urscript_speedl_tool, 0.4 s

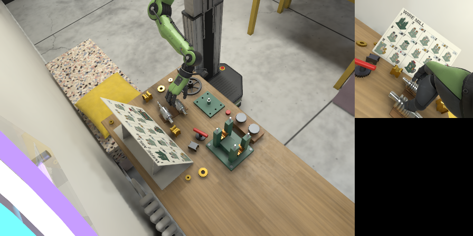R -102 965 654, -7 99 -10, -75 -12 -66, 56, tips 15 11 125, 21 82 126, 4 82 125, -13 83 122. Base. Camera 1071, -10 86 50, 99 11 0

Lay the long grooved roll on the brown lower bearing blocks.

speedl(in_tool([-0.056, -0.028, 0.044, 0.10, -0.29, 0.31]), a=5)
rq_move(106)
set_thumb([0.000, 0.000, 0.000])
set_index([0.000, 0.000, 0.000])
set_middle([0.000, 0.000, 0.000])
set_ring([0.000, 0.000, 0.000])
set_base([0.000, 0.000, 0.000])
